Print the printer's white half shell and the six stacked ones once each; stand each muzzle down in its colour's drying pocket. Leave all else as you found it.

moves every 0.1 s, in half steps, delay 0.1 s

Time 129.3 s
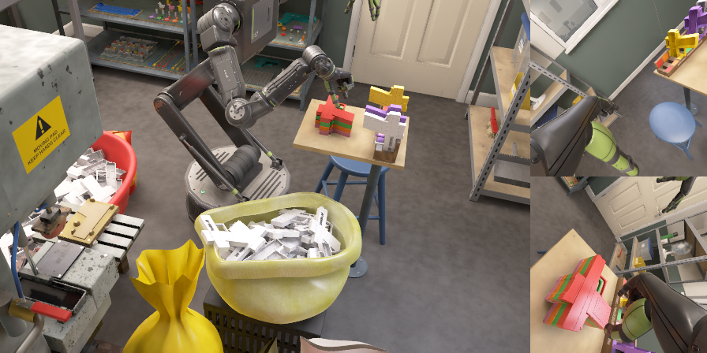C540 R581714605541588478548499587037t515511625i515582626m506544574r490540566l479539559e494713575 L608680715500600500412499548096t515512623i521394624m504394625r487393622l472396602e565660794

hold
hold
R498498500
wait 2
R503508497t500498500i500503500
R508520494
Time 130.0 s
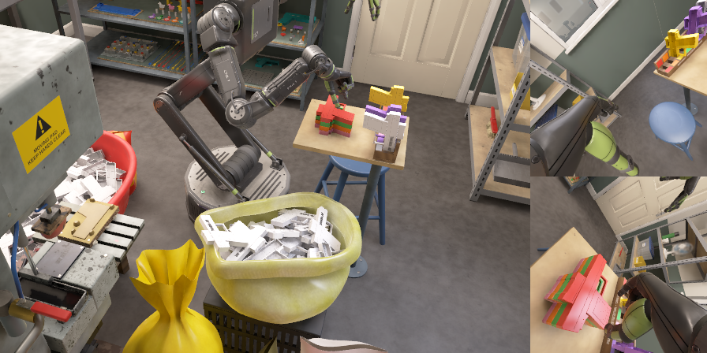C540 R581714605541588477548500587037t515511625i515582626m506544574r490540566l479539559e494713575 L607680715500600500412499548096t515512623i521394624m504394625r487393622l472396602e565660794

R513534489500502500500t500498500i500502500
R518544486
R518544486500502500500
R515538489
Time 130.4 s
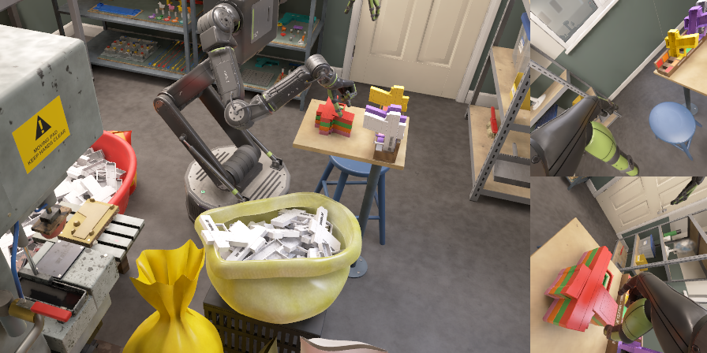C540 R584722603541588477549500587040t515509625i515585626m506544574r490540566l479539559e493715576 L607680715500600500412499548096t515512623i521394624m504394625r487393622l472396602e565660794

R510526492
R505514495
R502504499
hold
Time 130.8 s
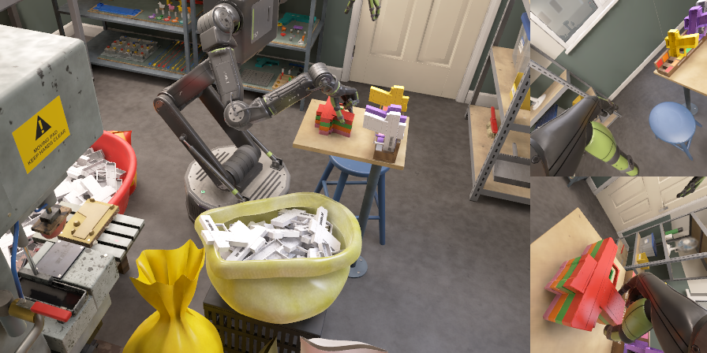C540 R587728601541588477550500587040t515509625i515585626m506544574r490540566l479539559e492717578 L607680715500600500412499548096t515512623i521394624m504394625r487393622l472396602e565660794

hold
Rt500504500i500496500
hold
Rt500504500i500496500
Rt500503500i500495500
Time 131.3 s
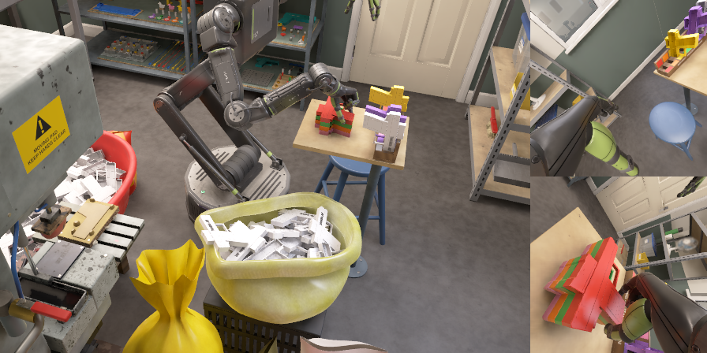C540 R587728602541588476550500587036t515512625i515582626m506544574r490540566l479539559e492717578 L607680715500600500412499548096t515512623i521394624m504394625r487393622l472396602e565660794

Rt500503500i500495500
Rt500503500i500495500
Rt500504500i500494500
Ri501495499
